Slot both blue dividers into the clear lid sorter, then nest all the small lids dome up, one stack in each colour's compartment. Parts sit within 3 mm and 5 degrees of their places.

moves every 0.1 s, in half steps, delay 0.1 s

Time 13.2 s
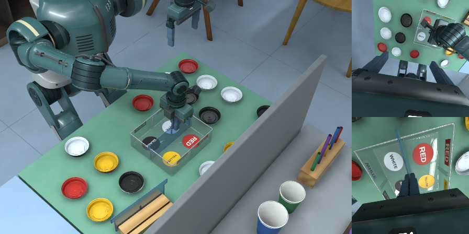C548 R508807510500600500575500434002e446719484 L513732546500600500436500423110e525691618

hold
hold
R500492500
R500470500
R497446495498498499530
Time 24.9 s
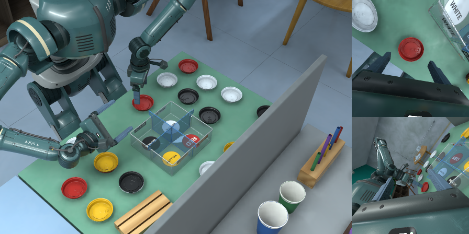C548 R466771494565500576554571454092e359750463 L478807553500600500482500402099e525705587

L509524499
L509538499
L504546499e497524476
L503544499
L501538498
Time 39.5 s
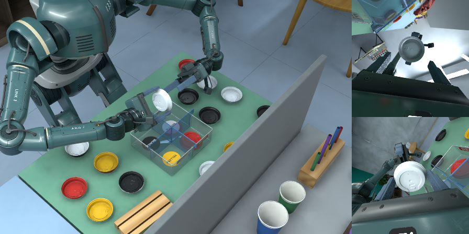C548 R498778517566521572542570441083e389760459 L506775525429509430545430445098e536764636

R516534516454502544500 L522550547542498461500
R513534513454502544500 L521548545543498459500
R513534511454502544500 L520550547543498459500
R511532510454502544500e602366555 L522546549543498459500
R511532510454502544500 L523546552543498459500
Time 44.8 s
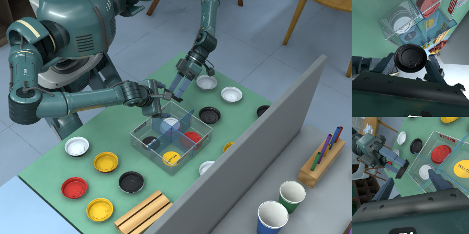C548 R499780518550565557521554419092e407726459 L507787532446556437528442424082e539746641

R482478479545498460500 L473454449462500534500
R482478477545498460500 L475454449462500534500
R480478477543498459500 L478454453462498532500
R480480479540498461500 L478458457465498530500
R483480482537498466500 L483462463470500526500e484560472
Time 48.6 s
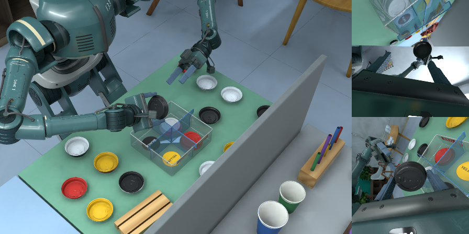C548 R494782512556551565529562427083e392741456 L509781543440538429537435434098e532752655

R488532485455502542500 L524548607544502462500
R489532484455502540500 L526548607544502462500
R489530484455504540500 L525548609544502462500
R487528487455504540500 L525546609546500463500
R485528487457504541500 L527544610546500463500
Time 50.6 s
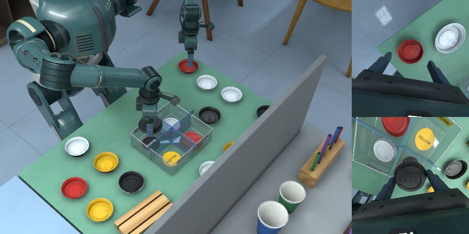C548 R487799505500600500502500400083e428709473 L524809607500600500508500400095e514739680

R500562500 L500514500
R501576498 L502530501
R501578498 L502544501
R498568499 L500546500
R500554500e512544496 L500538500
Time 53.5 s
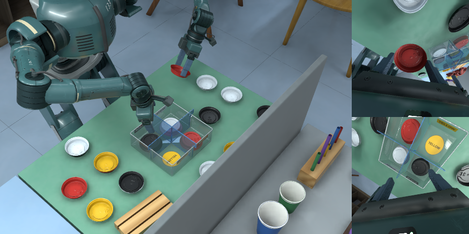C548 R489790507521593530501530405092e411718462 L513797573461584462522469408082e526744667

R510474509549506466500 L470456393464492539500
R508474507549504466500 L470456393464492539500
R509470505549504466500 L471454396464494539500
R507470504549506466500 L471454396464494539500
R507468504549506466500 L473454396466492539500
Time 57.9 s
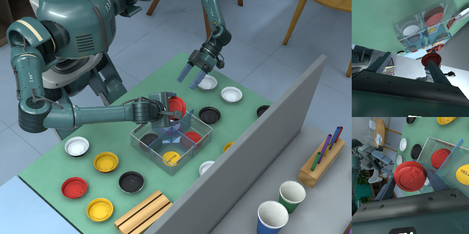C548 R509785513546565561511564424083e411734459 L519787546444560443536456418098e535751651

R535530490451496534500 L554552585544508451500
R534530492451494534500 L556550586544510451500
R534528492451494534500 L556548586543510453500
R534528492451496532500 L558548586541508452500
R532526492454496531500 L555544583540508454500
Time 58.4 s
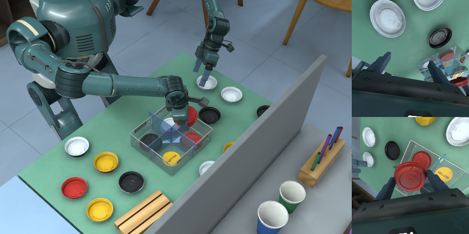C548 R518793510518595526501527404083e437718475 L533801569475594477515480403098e533746655

R528524492458496530500 L549536575537508458500e499490504
R521516494470496522500 L537524552527506469500
R511508499484498510500 L519510525
hold
hold
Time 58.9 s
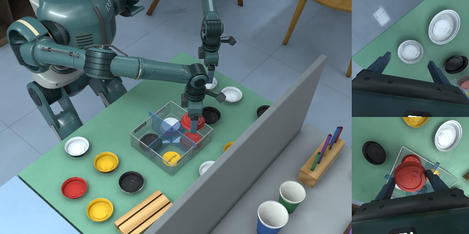C548 R524798508500600500501500400083e454719495 L542807583500600500508500400098e532744657

hold
hold
R501508498 L498506499500500500497
R501522496 L498512499
R501546496 L500516500
R501564498 L500520500501500498500
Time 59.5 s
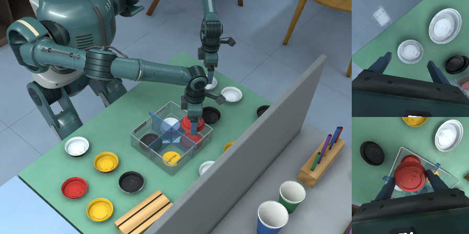C548 R524800508500600500501500400083e454720494 L542809583500600500508500400095e532744657

R498576499e512554496 L498534499
R500578500 L499546497
R500572500 L500546500
R500556500 L500538500
R500536500e504534499 L500522500
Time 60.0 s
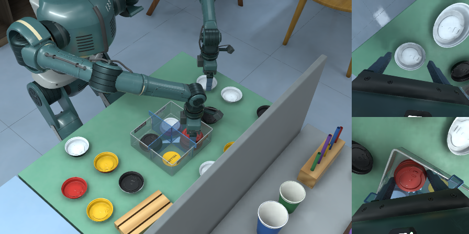C548 R524819508500600500501500400083e456732494 L542818583501600500508500400095e533747655

R501518498e500528494 L500510500
R500508500 L500502500
hold
hold
R500502500499500502503 L500500500500500500486
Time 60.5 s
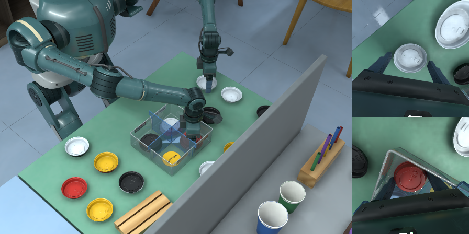C548 R524823508500600500501500400083e456737494 L542820582501600500508500400095e533748655

hold
R500500500500500500500
R500500500
L500500500500500500497
hold
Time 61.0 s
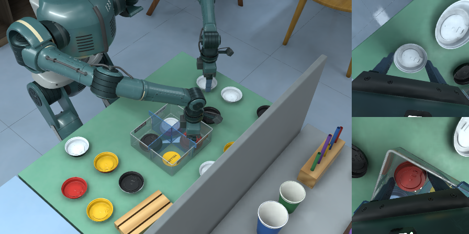C548 R524823508500600500501500400086e457737494 L542820582501600500508500400082e533748655

hold
L500500500500500500496
L500500500500500500509
hold
hold
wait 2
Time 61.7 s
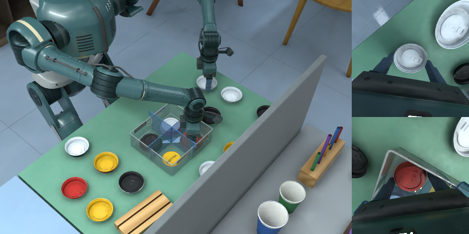C548 R524823508500600500501500400086e457737494 L542820582501600500508500400082e533748655

R500472500 L500476500499500502500
R500438500 L497452495497500503500
R500408500 L483432475490498511500
R497396501501500498506 L468430451480496523500
R493392502508500494500 L457440433472494533500
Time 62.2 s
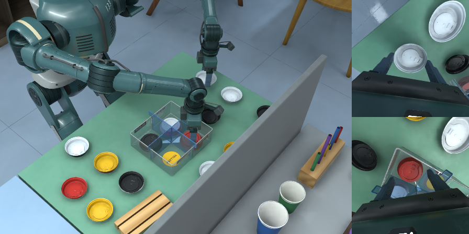C548 R524809508500600500501500400086e455730492 L540810579495600495509495401082e533746656

R487396502519502487500 L449454424467494537500
R476418503532504479500 L444460420466494539500
R467440504543504472500e409482413 L447460419466494539500e507504485
R462460506549506468500 L447458419466492539500
R462468506551506466500 L448458422464492539500
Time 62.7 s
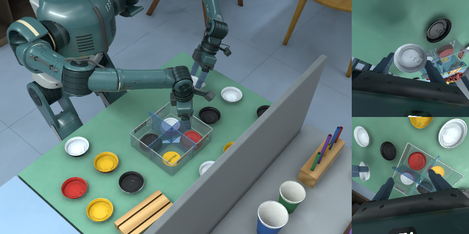C548 R518787509518595524501525403092e440718478 L526798559464587466520471406082e534747653

R460476506549506466500 L447458424464492539500
R461478504549506466500 L450456422464494539500
R459478503549504466500 L452456423466494539500
R460478501551504466500 L452456423466494539500
R460478501552504464500 L451454425466492539500
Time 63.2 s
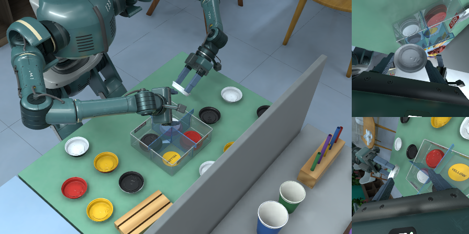C548 R507780510546566560510563423092e413732460 L513786539442555440539454420082e536752647

R460478501550506464500 L453452425464492539500e499544464
R458478501549506466500 L453452425464492539500
R456478498549506466500 L456454429467492537500
R459480497546504469500 L461460439470494532500
R463482496541504471500 L470466452477496526500
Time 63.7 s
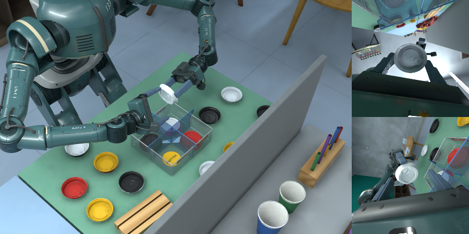C548 R497774510563518576530584455092e390756458 L501774520435513425560449438082e535765637

R479488499525502483500 L483480473486498516500
L495494490
hold
R500502500
R501502503
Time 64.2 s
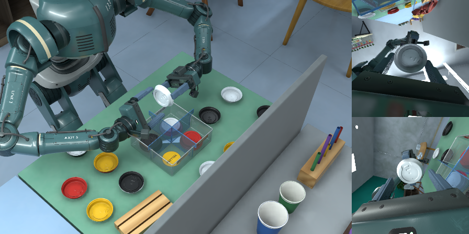C548 R493772510565501576538587467092e383765461 L498771515435500424566450444082e533774631

R511500512
R521500526
R527500532
R525500532
R518500521
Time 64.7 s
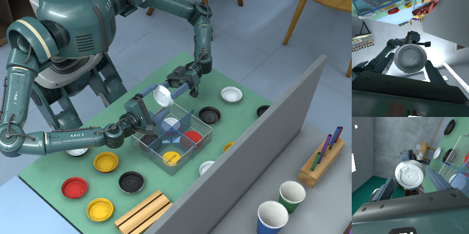C548 R497772515565501576538587467092e387766461 L498771515435500424566450444082e533773631

hold
R502500501
R500500500
R500500500500500500490
hold
hold
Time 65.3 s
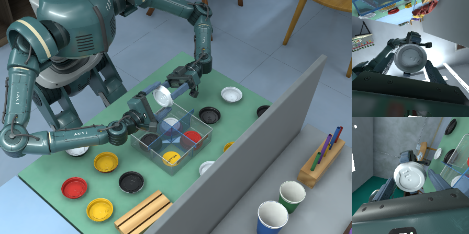C548 R499772517565501576538587467085e390767461 L498771515435500424566450444082e533773631

hold
R500500500500500500497
hold
R500500500500500500496
R500500500500500500508
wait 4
L500500500500500500512
hold
hold
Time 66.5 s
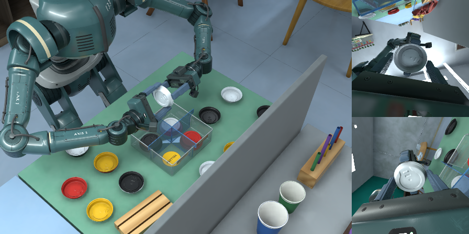C548 R499772517565501576538587467082e390767461 L498771515435500424566450444092e533773631

hold
R497504497494498504500 L513502513501500498500
R489512488484498511500e494458485 L535508535504502493500
R490522491470496520500e502436480 L551520549513506481504
R503532505460496527500e528412478 L557538544524510466500
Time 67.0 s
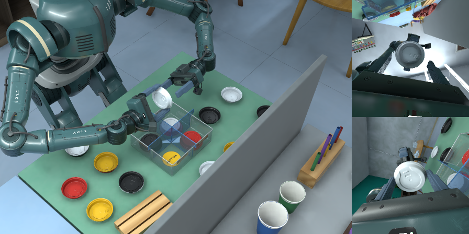C548 R497774515564510576534586461082e389764460 L503772519434504425564449442095e533772634

R511536516453494533500e550404483 L556550533532514454500
R516536516451494534500e564396492 L554554526536516449500
R514536515451494534500e575390504 L549554523536518449500e514464484
R515536513451496534500 L550556521536516449500e518450466
R513534513451496534500 L551554519534516448500
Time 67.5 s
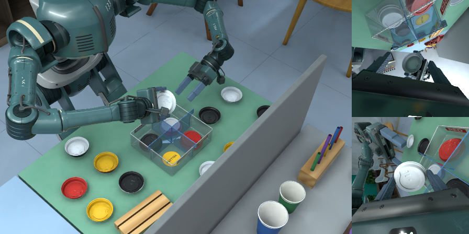C548 R500783519550556566514570430082e402739457 L517785527437551442533449420098e538759634

R511532512451496534500 L554548522535516446500
R511532512451496534500 L551550523536518449500
R513530511451496534500 L556548523536516449500
R511528512453494535500 L556548523534516448500
R509528511453494535500 L558546523535516446500
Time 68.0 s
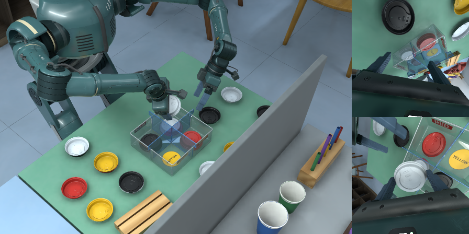C548 R503792522525591534501535406082e426715469 L531798533464589472500470405098e541748624

R509526511454496531500 L556542523534516448500
R509522511457496528500 L551536519532514454500
R506514508470496522500 L537526514524512466500
R503506505485498512500 L518512508
hold
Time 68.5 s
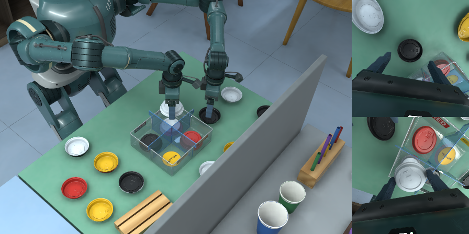C548 R505797524500600500501500400082e447708491 L543807538499600500482500402098e541743613

hold
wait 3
L498502499
hold
hold
hold
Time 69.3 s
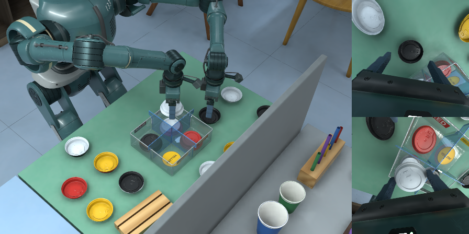C548 R505797524500600500501500400082e447708492 L543807538499600500482500402098e541743613

R497512501 L500506500501500498497
R497524503 L500510500
R497546503 L498516499
R499562502 L499518497
R500576500 L499532497
R502578501 L500542500
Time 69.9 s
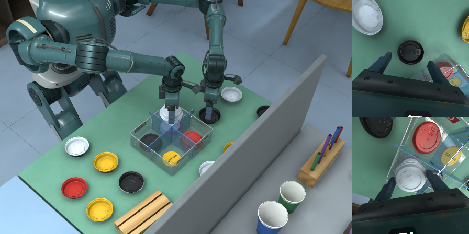C548 R505806524499600500501500400082e450712492 L543810538500600500482500402095e541744612

R500570500 L499544502e499512497
R500556500 L500538500
R501534498e507528498 L501522498
R501518498e501520492 L500510500
R500506500e500512494
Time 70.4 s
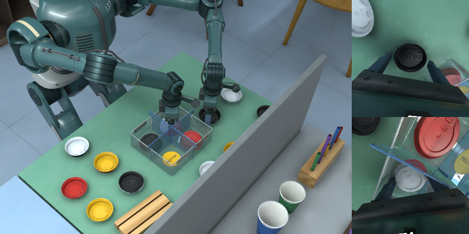C548 R505822524499600500501500400082e454722493 L543820538500600500482500402095e540748611

hold
hold
R500502500500500500510 L500500500500500500486
R500502500500500500503
hold
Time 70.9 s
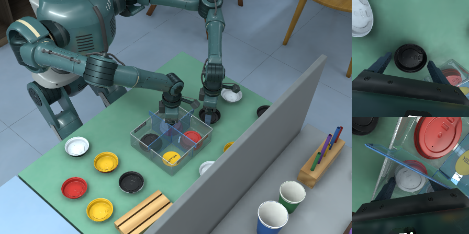C548 R505823524500600500501500400086e454724492 L543820538500600500482500402093e540748611

hold
L500500500500500500497
hold
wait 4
L502500501
hold
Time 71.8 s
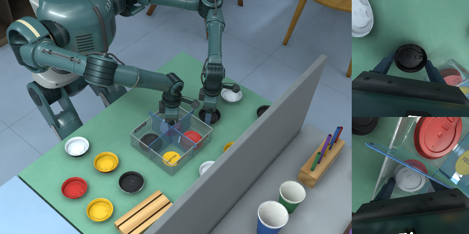C548 R505823524500600500501500400085e454724492 L543820538500600500482500402082e540747611

hold
hold
R500472500 L501476498
R500438500 L497450497497500503500
R500408500 L484424491488498511500
R497396501503500499507 L469416486480496521500
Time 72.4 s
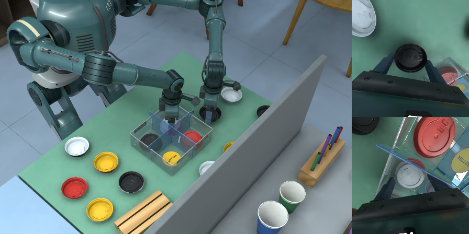C548 R505817524500600500501500400085e452720491 L543815538500600499482499402082e541745612

R496392499508500494500 L457422477473494531500
R496396494515498486500 L450436473469494536500
R494416487528498473500 L446448472468494540500
R490440484539498464500 L447454470466492539500
R487460481544498462500 L446460472466492539500
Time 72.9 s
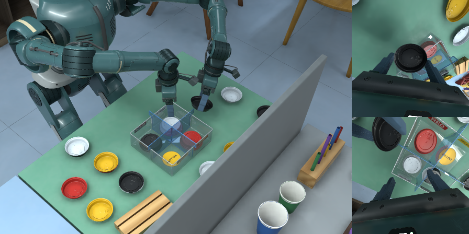C548 R504791523511599511503511401085e439708482 L532797532474593475490472405082e541744621

R487470481545498460500 L448462472467494537500
R487476483545498460500e397562428 L448464472466494539500
R487478483545498460500 L448464472466494539500
R485478482545498460500 L449464475466494539500
R484478480545498460500 L451462475466492539500e490534524
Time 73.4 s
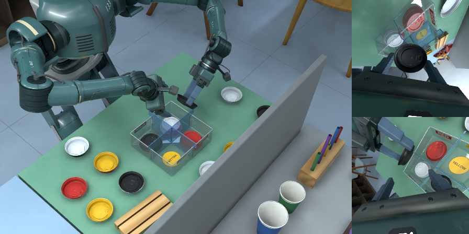C548 R501782519542577548515546413092e412721461 L518787525448567447511444418082e540753628

R484478480545498460500 L451462475467492537500e488540517
R484478480543496459500 L453462476467494537500e485548512
R482478477544496458500 L453464476466494539500
R480478477545498458500 L455464477466494539500
R480480479542498461500 L460466481468494534500
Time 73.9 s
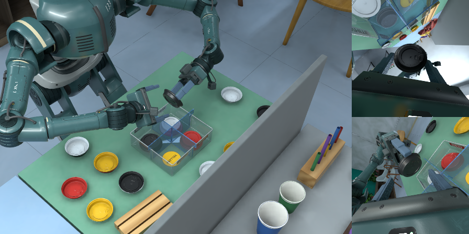C548 R496776514562533571537567436092e390750457 L505777518435528429537430439082e536764632

R484480480536498468500 L468470483474494529500
R491486489521498480500 L480482489484496518500
hold
hold
hold
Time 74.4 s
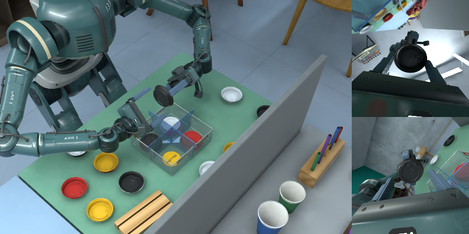C548 R493772510565501576554571454092e383766461 L498771515435500424554429454082e531776632

R511500512
R521500526
R527500532
R527500532
R518500521
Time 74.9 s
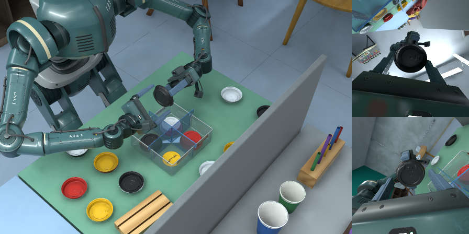C548 R496772514565500576554571454092e387767461 L498771515435500424554429454082e531776632

R508500509
hold
hold
R500500500501498498489
hold
